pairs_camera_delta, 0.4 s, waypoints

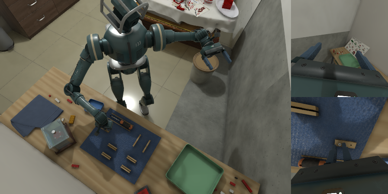R -278 229 1316, 0 48 88, -99 -14 7, 18. L 408 -179 999, 38 87 -32, -92 33 -20, 110. Base. Camera 1308, 1 -48 -88

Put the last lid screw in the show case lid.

R: position x=-1 y=+8 z=+11 rotation rx=-0.1 ry=+0.0 rz=+0.1 | L: position x=+0 y=+0 z=+0 | base forward=+0 left=+0 turn_left=+0.0
